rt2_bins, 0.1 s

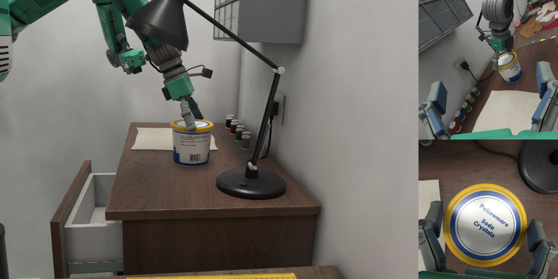R 622 -64 958, 40 -12 -91, -29 -96 0, 110. L 498 201 1097, 45 -89 -7, -86 -41 -31, 116. Camera 472 -1050 1186, 18 95 -26, 98 -18 4

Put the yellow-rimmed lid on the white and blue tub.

0 128 128 128 128 128 128 0 128 128 128 128 128 128 0
